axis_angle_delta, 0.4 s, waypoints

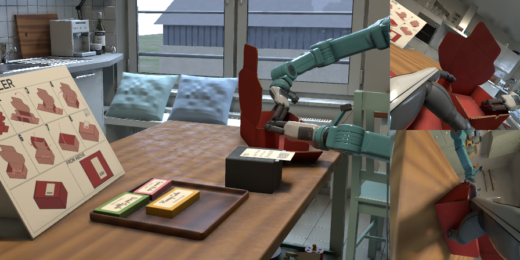R 522 -132 878, 54 19 -82, -15 98 13, 14, tips 15 34 123, 21 65 124, 4 62 125. L 502 83 915, 1 -98 -22, -99 2 -12, 96, tips 15 19 120, 26 -107 123, 17 -110 124. Base. Camera 873 1628 1253, -6 -98 -21, -100 7 0

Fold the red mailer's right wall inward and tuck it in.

right position: 0.1 0.0 -0.9; rotation: 0.21 0.96 0.21 0.2; gripper: 0.0; thumb: 0.1 0.8 -0.3; index: 0.0 -0.5 -0.1; middle: 0.0 -0.5 -0.1
left position: 0.0 0.0 -0.8; rotation: 0.00 1.00 0.01 2.4; thumb: 0.1 -0.3 0.1; index: -0.4 0.2 0.1; middle: -0.4 0.2 0.0
base: 0.0 0.0 0.0
